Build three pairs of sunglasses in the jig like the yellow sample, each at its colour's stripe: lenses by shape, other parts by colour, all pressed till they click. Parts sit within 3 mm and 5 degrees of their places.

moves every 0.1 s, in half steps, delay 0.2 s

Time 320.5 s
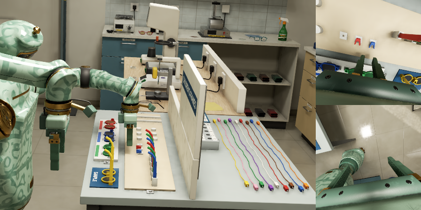C517 R444637569501600500507500400110e375570546 L487683725503600498507497400023e434632778

L514502500499500496500
hold
hold
hold
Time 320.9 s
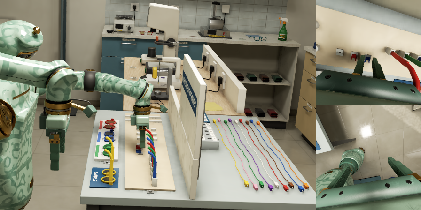C517 R444637568501600500507500400110e375570546 L497684725506600496506496400023e438633774

L500500500
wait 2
L502512500
L502522500502502500500
L502524500
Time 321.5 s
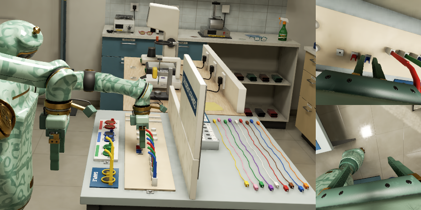C517 R444637568501600500507500400110e375570546 L497685725507600496506495400023e438634774

L502518498
L500512500
L500506500
hold
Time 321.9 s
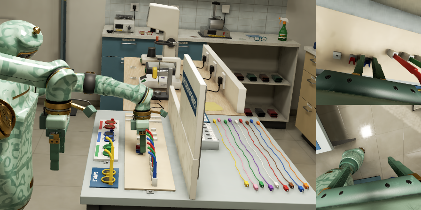C517 R444637568501600500507500400110e375570546 L497690725507600497505496400023e438636774

hold
L498498500500500500477
hold
hold
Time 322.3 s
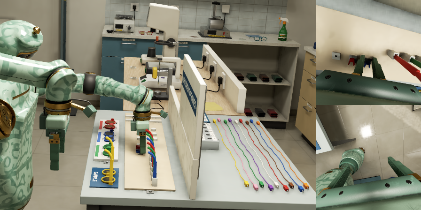C517 R444637568501600500507500400110e375570546 L497690725507600497505496400023e438636774

hold
hold
hold
L498492500
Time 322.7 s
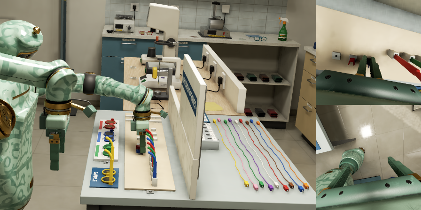C517 R444637568500600500507500400110e375570546 L497690725507600497505496400012e438636774

L498480500
L493460507
L486448516
L470450539500500502500
L453462562501500504500
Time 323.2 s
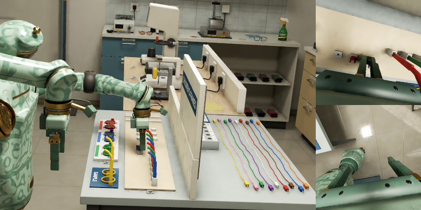C517 R444637568500600500507500400110e375570546 L496684726507600497505496400012e437633775

L443480578503500506500
L440492584503498506500
L440500584503498506500
L440502582503500506500
